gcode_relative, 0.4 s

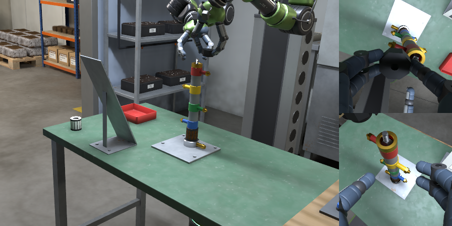R 480 -21 320, 55 44 -71, 63 -77 0, 56, tips 0 -37 145, 12 36 146, -12 36 146. L 530 77 359, 0 0 -100, 31 -95 0, 33, tips 0 25 145, 12 -24 146, -12 -25 146. Base. Camera 1545 848 563, -70 -64 -32, -69 73 5

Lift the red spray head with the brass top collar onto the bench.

T1 G91 G1 X25.7 Y31.7 Z-18.8 A-0.1 B0.5 C1.6 S48.0
T1 M100 (thumb) 0.0 3.2 0.0
T1 M100 (index) 0.0 -2.2 0.0
T1 M100 (middle) 0.0 -2.2 0.0
T2 G91 G1 X-0.4 Y64.5 Z-70.6 A0.1 B0.2 C6.1 S18.0
